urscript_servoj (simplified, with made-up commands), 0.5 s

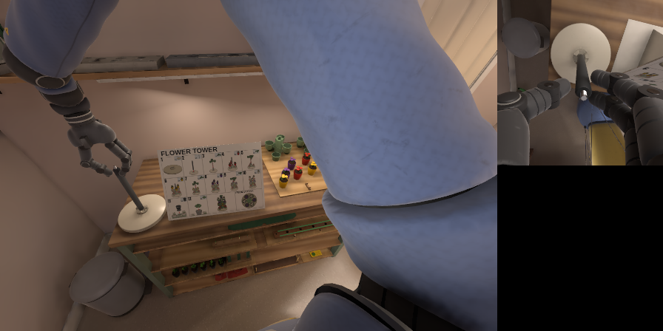R joints 139 -10 -138 92 -31 46 -66, 741 194 257, 0 -1 -100, -13 -99 1, 24, tips 0 -24 177, 15 23 178, -15 23 178. Torso joints 601. Base. Head -25 39. Camera 134 -37 647, 70 -33 -63, -42 -91 0
servoj([2.4203, -0.1817, -2.4037, 1.6050, -0.5328, 0.7967, -1.1505])
rq_move(215)
set_thumb([0.000, -0.024, 0.177])
set_index([0.015, 0.023, 0.178])
set_middle([-0.015, 0.023, 0.178])
set_torso([0.601])
set_base([0.000, 0.000, 0.0000])
set_head([-0.4362, 0.6823])

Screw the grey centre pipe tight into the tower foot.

servoj([2.4984, -0.2542, -2.5405, 1.6325, -0.2672, 0.8162, -1.9831])
set_base([0.000, 0.000, -0.0002])
set_head([-0.4338, 0.6821])
